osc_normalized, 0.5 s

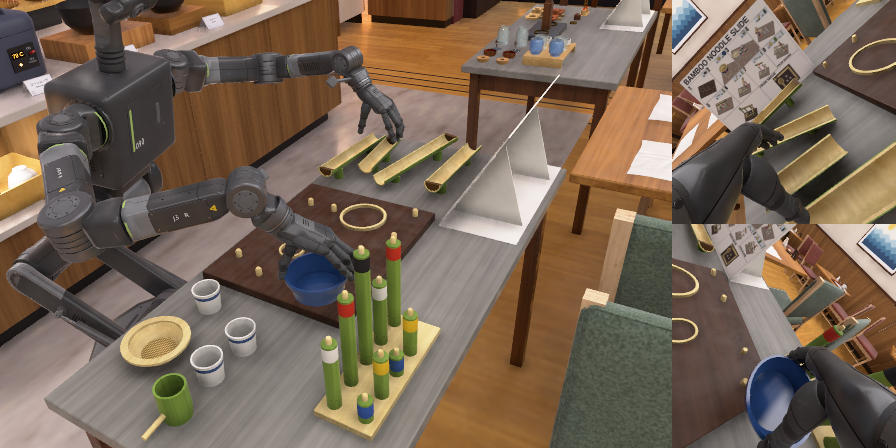R 643 -331 126, 0 0 -100, 93 36 0, 96, tips 15 -19 120, 22 112 120, 4 111 123, -12 109 121, -28 104 103. L 610 353 100, 0 0 -100, -94 35 0, 96, tips 15 12 123, 21 -106 124, 4 -106 125, -13 -107 122, -28 -104 102. Base. Camera 961 -1163 801, -26 80 -54, 96 27 -6

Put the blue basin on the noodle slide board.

[0.049, 0.823, 0.022, -0.008, 0.014, -0.006, -1.00, 0.000, 0.000, 0.000, 0.000, 0.000, 0.000, 0.000, 0.000, 0.000, 0.000, 0.000, 0.000, 0.000, 0.000, 0.000, 0.000, 0.003, -0.001, 0.000, 0.000, 0.000, -1.00, 0.000, 0.000, 0.000, 0.000, 0.000, 0.000, 0.000, 0.000, 0.000, 0.000, 0.000, 0.000, 0.000, 0.000, 0.000, 0.000, 0.000, 0.000]
